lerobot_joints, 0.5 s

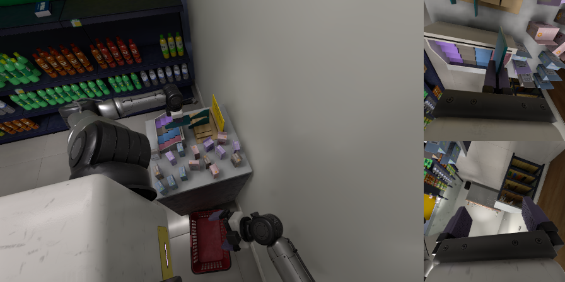R joints 58 12 -101 105 102 -68 64, 210 72 241, -71 19 -68, 18 -88 -44, 94. L joints -53 45 41 107 59 -81 -13, 152 615 199, -2 0 -100, 1 -100 0, 2. Torso joints 621. Base. Head 74 60. Camera 178 64 894, 13 48 -87, 96 -27 0
{"right_j1.pos": 57.9, "right_j2.pos": 11.9, "right_j3.pos": -100.7, "right_j4.pos": 104.6, "right_j5.pos": 101.9, "right_j6.pos": -68.4, "right_j7.pos": 63.8, "right_grip.pos": 100, "left_j1.pos": -52.6, "left_j2.pos": 44.6, "left_j3.pos": 40.7, "left_j4.pos": 107.0, "left_j5.pos": 58.5, "left_j6.pos": -80.5, "left_j7.pos": -13.3, "left_grip.pos": 2, "t1.pos": 621.4, "forward.pos": 0.0, "left.pos": 0.0, "turn_left.pos": 0.0, "pan.pos": 74.5, "tilt.pos": 60.3}

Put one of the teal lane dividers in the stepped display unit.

{"right_j1.pos": 57.9, "right_j2.pos": 11.9, "right_j3.pos": -100.7, "right_j4.pos": 104.7, "right_j5.pos": 101.9, "right_j6.pos": -68.3, "right_j7.pos": 63.9, "right_grip.pos": 100, "left_j1.pos": -48.8, "left_j2.pos": 30.2, "left_j3.pos": 43.4, "left_j4.pos": 102.2, "left_j5.pos": 49.5, "left_j6.pos": -80.9, "left_j7.pos": -27.7, "left_grip.pos": 3, "t1.pos": 621.2, "forward.pos": -0.2, "left.pos": 0.0, "turn_left.pos": 0.0, "pan.pos": 74.4, "tilt.pos": 60.3}
